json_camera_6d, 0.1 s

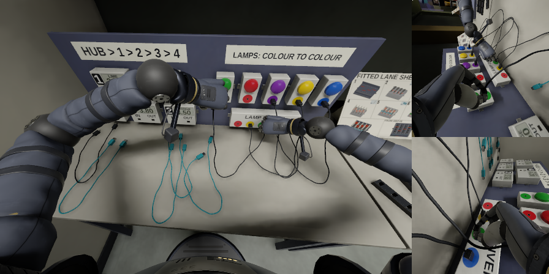R 268 -39 640, 5 -10 99, -100 -5 4, 4, tips 16 32 124, 16 58 125, 7 45 63, -10 43 56, -22 42 51. L 26 -102 444, 5 -10 99, -100 -5 5, 4, tips 16 -33 124, 17 -59 126, 6 -46 62, -10 -43 56, -22 -42 50. Base. Head 0 48. Camera 1331, 0 -67 -74
{"right": {"position": [0.268, -0.039, 0.640], "rotation": [-0.043, 0.994, 0.101, -0.998, -0.048, 0.045], "gripper": 0.004, "thumb": [0.016, 0.032, 0.124], "index": [0.016, 0.058, 0.125], "middle": [0.007, 0.045, 0.063], "ring": [-0.010, 0.043, 0.056], "little": [-0.022, 0.042, 0.051]}, "left": {"position": [0.026, -0.102, 0.444], "rotation": [-0.046, 0.994, 0.103, -0.997, -0.052, 0.049], "gripper": 0.004, "thumb": [0.016, -0.033, 0.124], "index": [0.017, -0.059, 0.126], "middle": [0.006, -0.046, 0.062], "ring": [-0.010, -0.043, 0.056], "little": [-0.022, -0.042, 0.050]}, "base": [0.000, 0.000, 0.000], "head": [0.001, 0.838]}

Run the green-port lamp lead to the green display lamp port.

{"right": {"position": [0.272, -0.044, 0.645], "rotation": [-0.043, 0.994, 0.104, -0.998, -0.049, 0.047], "gripper": 0.000, "thumb": [0.018, 0.053, 0.117], "index": [0.020, 0.037, 0.116], "middle": [0.006, 0.044, 0.063], "ring": [-0.011, 0.043, 0.055], "little": [-0.021, 0.041, 0.051]}, "left": {"position": [0.026, -0.102, 0.445], "rotation": [-0.047, 0.994, 0.101, -0.997, -0.052, 0.048], "gripper": 0.000, "thumb": [0.018, -0.052, 0.118], "index": [0.019, -0.041, 0.119], "middle": [0.006, -0.046, 0.062], "ring": [-0.011, -0.042, 0.056], "little": [-0.022, -0.042, 0.050]}, "base": [0.000, 0.000, 0.001], "head": [0.000, 0.838]}
